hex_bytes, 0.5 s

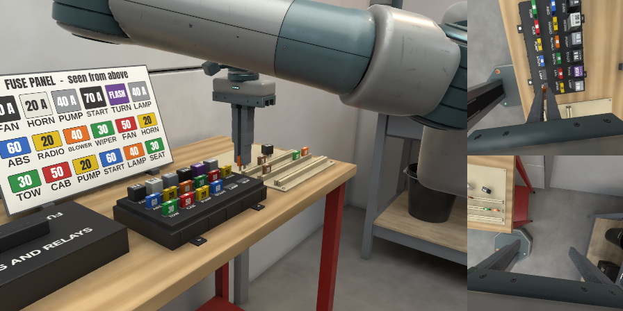R 451 56 1204, 0 100 0, 65 0 76, 128. L 21 252 770, 0 100 0, -77 0 63, 7. Base. Camera 1212, 0 31 95, 100 -1 0

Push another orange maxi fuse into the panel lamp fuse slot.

7FF7FC7FE80080080000091781E8E3800800800FFC800800800
